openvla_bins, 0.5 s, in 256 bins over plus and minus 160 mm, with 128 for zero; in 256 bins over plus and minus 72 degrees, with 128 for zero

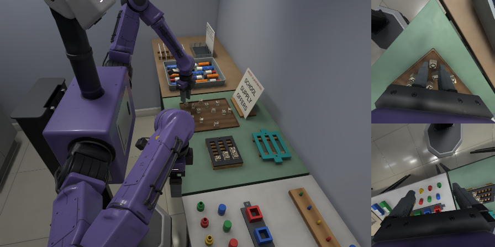R -28 158 682, -1 73 69, -3 -69 73, 94. L 0 -136 1252, -1 73 69, 64 -52 56, 27. Base. Camera 819, 1 -73 -69

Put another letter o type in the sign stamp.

128 128 128 128 128 128 255 128 131 130 128 128 128 73 128 128 128
